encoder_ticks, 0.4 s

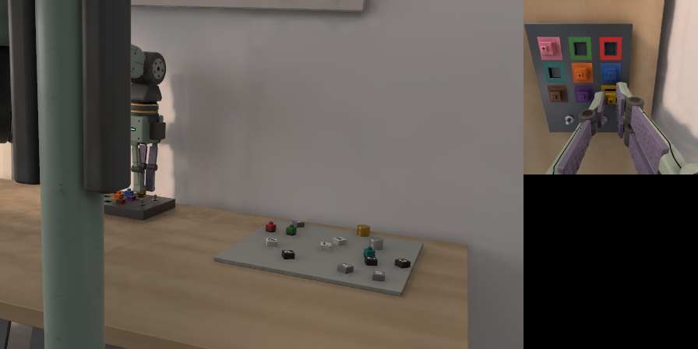R joints -47 103 111 57 68 80 -93, 849 235 772, 0 0 -100, 100 -4 0, 14. Torso joints 581. Base. Camera -241 -390 1027, 94 30 -18, 32 -95 6
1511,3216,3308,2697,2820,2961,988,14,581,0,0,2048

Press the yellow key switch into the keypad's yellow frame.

1512,3213,3309,2697,2821,2959,983,0,581,0,0,2048
